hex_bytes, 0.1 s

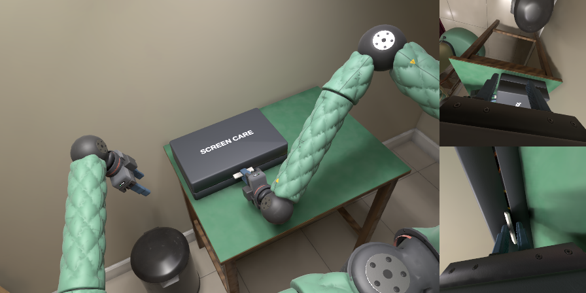R 0 906 701, -39 36 85, 15 93 -33, 16. L -304 816 622, 39 90 18, -42 0 91, 59. Camera 959, -7 73 68, 100 9 0

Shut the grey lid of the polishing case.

80180A803800800800DDF800800800800800800772
